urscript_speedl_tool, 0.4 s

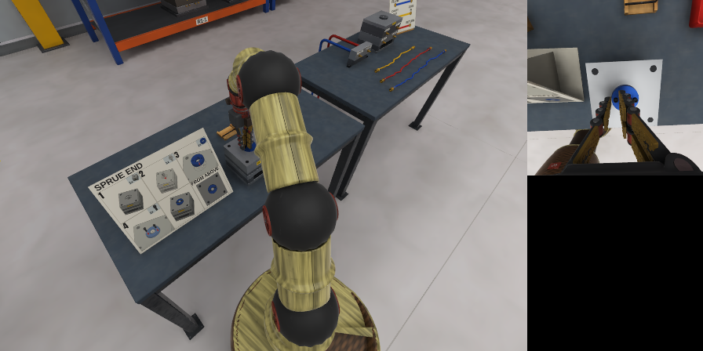R -75 743 746, 0 100 0, 75 0 67, 16. Camera 910, 0 79 62, 100 0 0

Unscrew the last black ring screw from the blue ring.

speedl(in_tool([0.000, 0.001, 0.001, 0.00, 0.00, 0.00]), a=5)
rq_move(255)
